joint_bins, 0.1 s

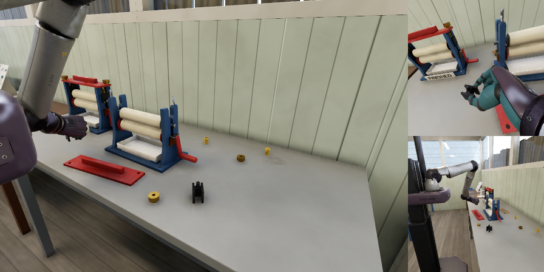R joints -26 79 30 104 18 -65 30, 427 430 88, 20 74 -64, 97 -26 0, 14, tips 15 26 124, 15 65 125, 7 45 62, -10 43 56, -22 42 51. Torso joints 830. Base. Camera 54 -357 397, 79 47 -40, 52 -85 2

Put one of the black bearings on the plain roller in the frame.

127 125 133 127 144 122 126 0 128 128 128 128 128 128 128 128 128 128 128 128 128 128 128 128 128 128 128
